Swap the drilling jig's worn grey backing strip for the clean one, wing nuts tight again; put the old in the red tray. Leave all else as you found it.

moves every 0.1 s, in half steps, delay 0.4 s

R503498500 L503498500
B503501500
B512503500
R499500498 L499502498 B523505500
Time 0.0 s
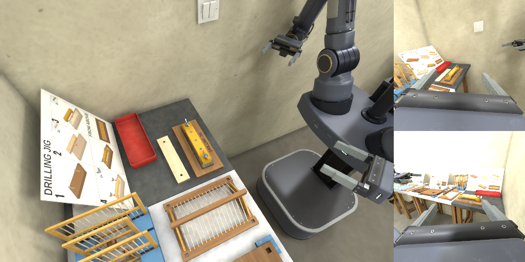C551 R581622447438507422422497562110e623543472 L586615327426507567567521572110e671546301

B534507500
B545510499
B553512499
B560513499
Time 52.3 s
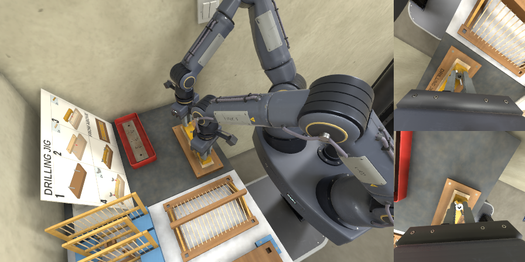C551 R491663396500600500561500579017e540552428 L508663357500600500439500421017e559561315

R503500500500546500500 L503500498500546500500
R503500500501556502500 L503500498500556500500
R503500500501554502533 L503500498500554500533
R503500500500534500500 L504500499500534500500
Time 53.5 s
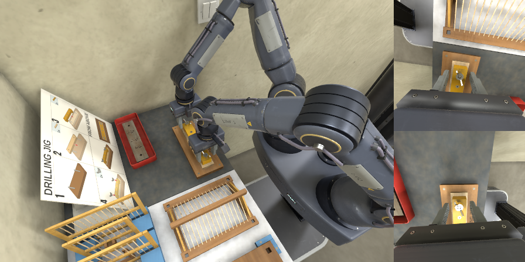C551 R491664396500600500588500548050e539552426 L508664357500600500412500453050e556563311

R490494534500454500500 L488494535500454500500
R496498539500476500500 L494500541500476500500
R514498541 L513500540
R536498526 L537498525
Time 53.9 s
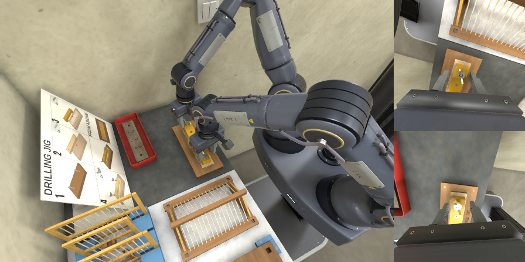C551 R491662397500600500576500564050e542551428 L509662359500600500423500436050e558562314

R551498511 L552498512
R555498484 L556498485
R546498461 L545496459
R521500449 L519498447
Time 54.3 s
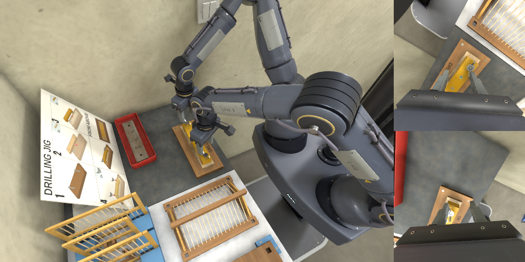C551 R491662405500600500561500579051e544551430 L508662366500600499439500421050e558563321

R494498453 L493500451
R468500469 L468502469
R452500490 L454500490
R450500516 L450500516
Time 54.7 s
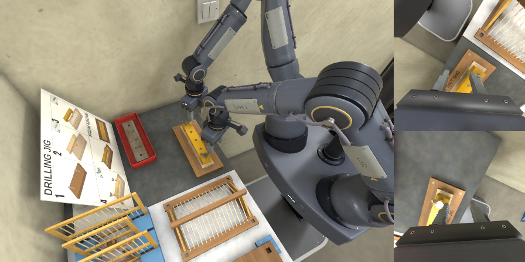C551 R500662403500600500561500579050e550547427 L518662365500600500438500421049e563558318

R460498538 L461500535
R486498549 L486498549
R510498546 L512498548
R537498528 L538498530
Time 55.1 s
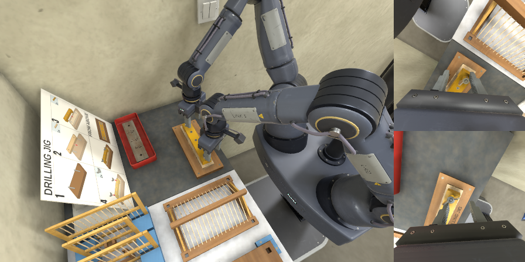C551 R495662397500600501561499579049e544550428 L513662359500600500438500421049e561559315

R553498509 L553498509
R555498481 L556498483
R546498461 L547498460
R521498449 L521498449
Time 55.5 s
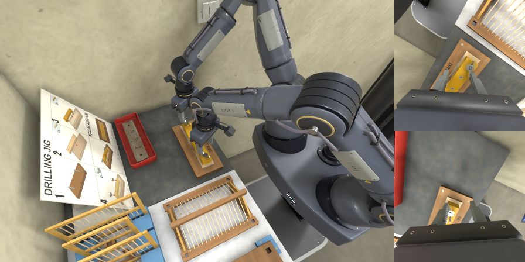C551 R491662405500600500561500579051e544551430 L508662366500600500439500421050e558564321

R491498452 L491500452
R468500469 L467500470
R453500489 L453500489
R453500516e475524520 L453500516
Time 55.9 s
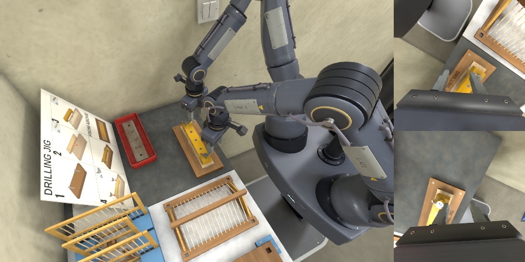C551 R500662403500600500561500579050e549547427 L518662365500600500438500421049e563558318

R460500538 L462500536
R483500549 L486498549
R509498548 L512498548
R537496528 L537498528
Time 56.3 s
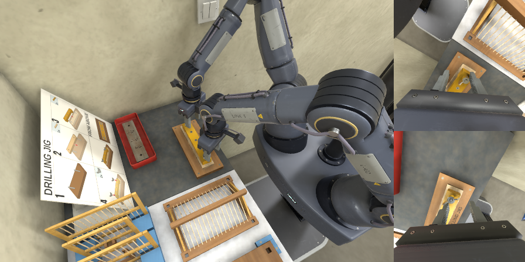C551 R495662397500600501561499579049e543550428 L513662359500600500438500421049e561559315

R553498509 L553498509
R556498483 L556498483
R546498461 L547498460
R521498449 L519498447
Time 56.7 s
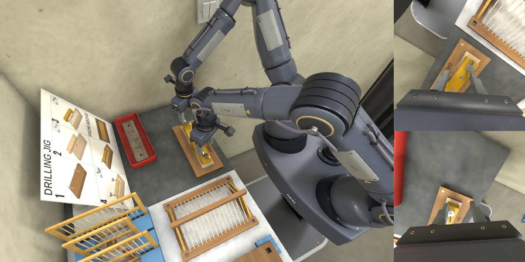C551 R491663405500600500561500579051e544552431 L508662366500600500439500421050e558564321

R492498454 L493500451
R468500471 L468500471
R453500489 L453500489
R451500514 L453500516
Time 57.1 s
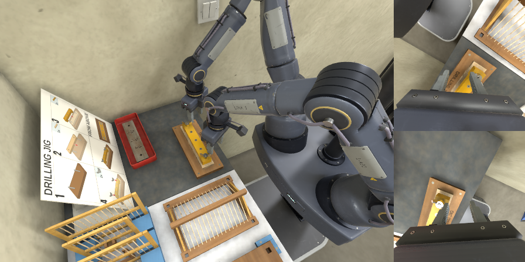C551 R500662403500600500561500579050e549548428 L518662365500600500438500421049e563558318

R459500536 L462500536
R483500549 L484500550
R509498548 L509498548
R538498530 L538498530
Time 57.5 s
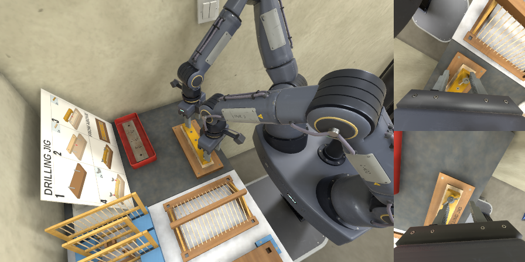C551 R495662397501600500561499579049e543551428 L513662359501600500438501421049e561559315

R553498509 L554498511
R553498482 L556498483
R546498461 L547498460
R522498451 L521498449
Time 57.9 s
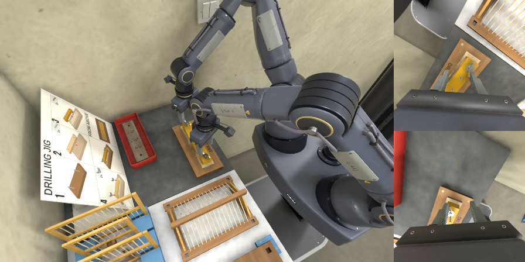C551 R490663405500600500561500579051e544552430 L508663366500600500439500421050e558564321

R494498453 L493500451
R468500469 L468500469
R455500488 L453500489
R451500514 L453500516
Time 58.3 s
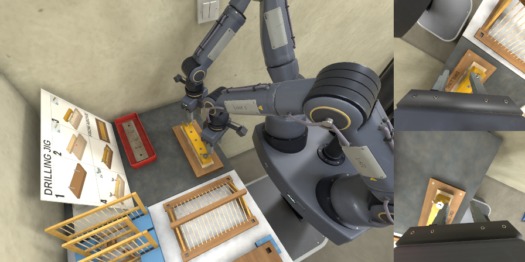C551 R500663403500600500562500579050e549548428 L518663365500600500438500421049e563558319

R459500529e485518520 L459500529
R480502507 L482502505
R502506472500500500492 L503506473500500503492
R510506466 L510506466
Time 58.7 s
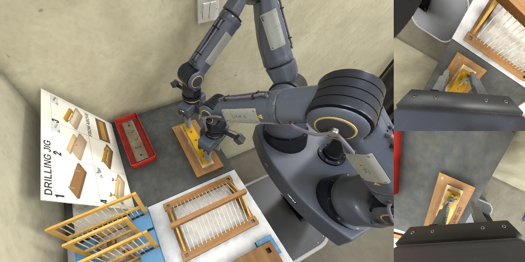C551 R495663397500600501561499579049e543551428 L513663359501600500438501421049e561559315

R507504485501500502460 L507504485500500500460
R503502500498500501460 L503504498500500500460
R501500502498500501472 L503502500500500500463
hold
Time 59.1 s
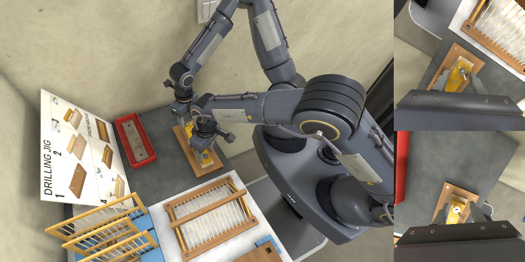C551 R490664398501600500561500579050e539554430 L508664359500600500439500421050e558562316

hold
hold
R502498499500506500500 L502498499500504500500
R502498499500530500500 L502498499500528500500
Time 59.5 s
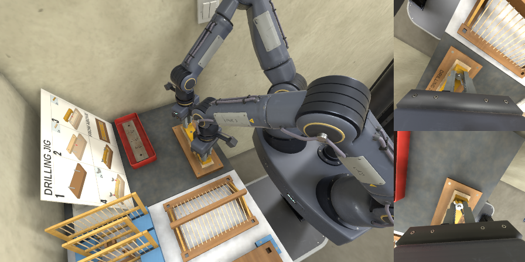C551 R491665396500600500561500579017e539554430 L508665357500600500439500421018e558562315

R503498500501556502500 L502498499500558500500
R503498500501574502500 L503498500500576500500
R503498500500582500500 L503498500500582500500
R503498500500584500500 L503498500500582500500
R503498500500578500500 L503498500500578500500
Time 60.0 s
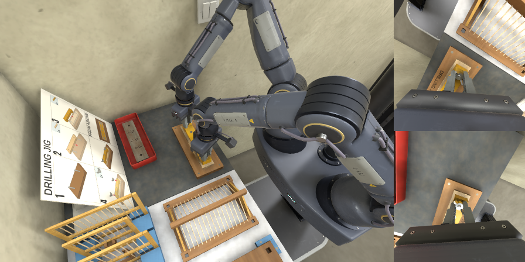C551 R491665396500600500567500574017e539554429 L508665357500600500433500426017e558562315

R503498500500566500500 L504498499500568500500
R503498500502550499500 L504498499502550499500
R503498500502532499500 L504498499502530499500
L504498499500516500500
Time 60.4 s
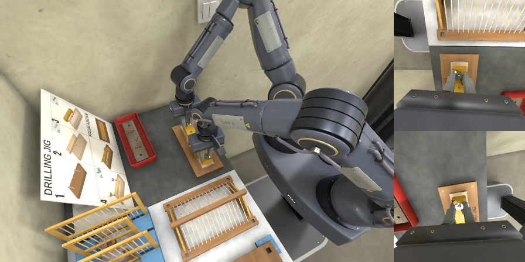C551 R491665396500600500596500527018e539552426 L508665357500600500404499472017e555564310

hold
hold
R503498500500506500536 L504498499499506498535
hold
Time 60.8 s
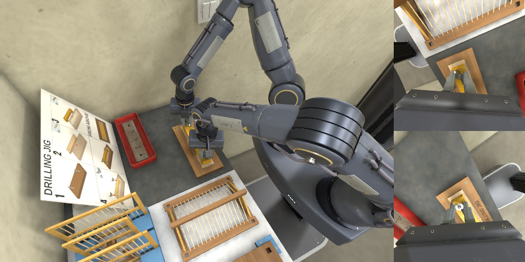C551 R491665396500600500600500493018e539551425 L508665357500600500400500506019e553566307

hold
hold
hold
hold
hold
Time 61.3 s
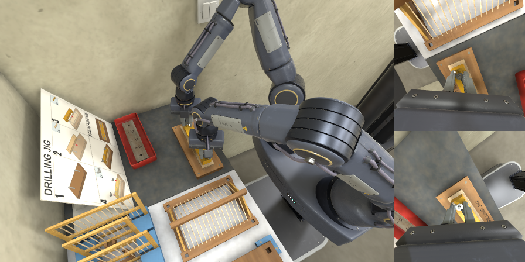C551 R491665396500600500600500492018e539551425 L508665357499600500400499508019e553566307

hold
R503486498 L502486499
R503464498 L502464499
R498444501497496507540 L501442494500498507540
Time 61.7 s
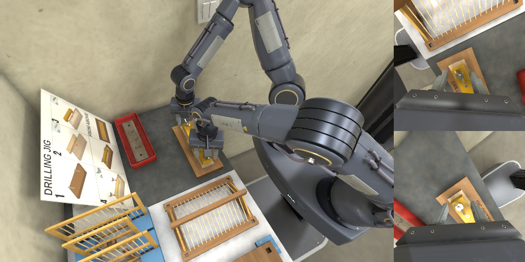C551 R491665396500600500600500490054e539551425 L508665357500600499400500510054e553566307

R489432505495492518540 L500430486495494518540
R480430509491488533540 L496430476490488531540
R473440514485482545540 L493442469486482546540
R471452515484480548540 L492454464486480549540
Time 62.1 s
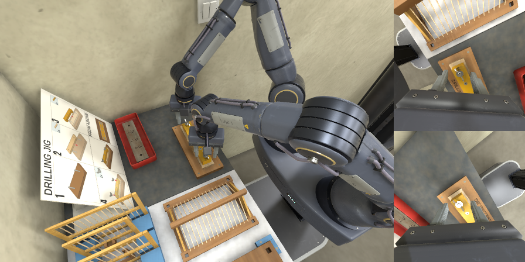C551 R491660396500600500600500490054e541550424 L508660357500600499401500510054e554564307

R473460514487482544539 L494460467487482544532
R475466510488486538500 L494464470488484538500
R478468510488486535500 L494466475488486535500
R482470510490488531500 L497470478490488531500
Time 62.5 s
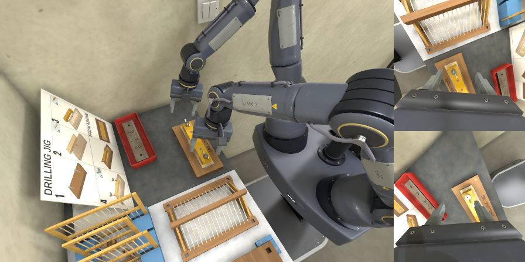C551 R486647398475596490597525500078e557542421 L507647352474596491403474501085e566553307

R489478505494492523500 L500478483493492522500
R496488501
hold
R502498499
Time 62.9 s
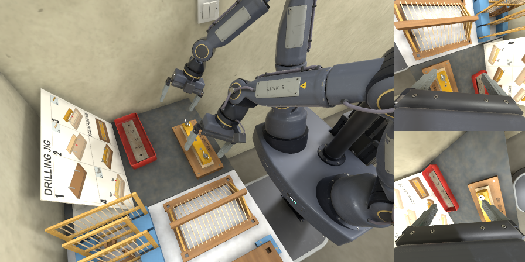C551 R480640401452585479586550506110e567538417 L505640346452585479414449494110e578545313

hold
hold
hold
hold
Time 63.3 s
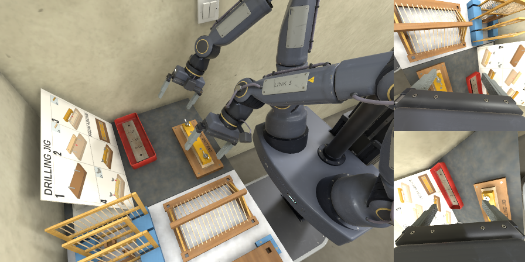C551 R479638402446581476582556507110e568538415 L505638345447581476418444493110e582544315

hold
hold
hold
hold
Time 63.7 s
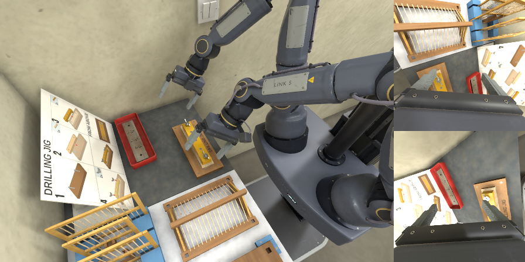C551 R479638402447581476582556507110e568538415 L505638345447581476418444493110e582544315

hold
hold
hold
hold
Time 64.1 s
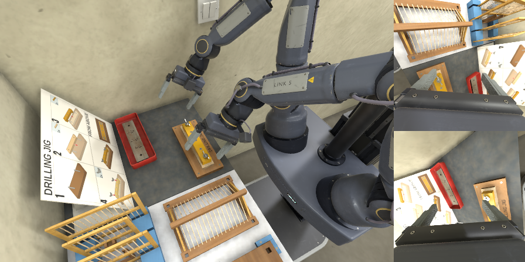C551 R479638402447581476582556507110e568538415 L505638345447581476418444493110e582544315

done
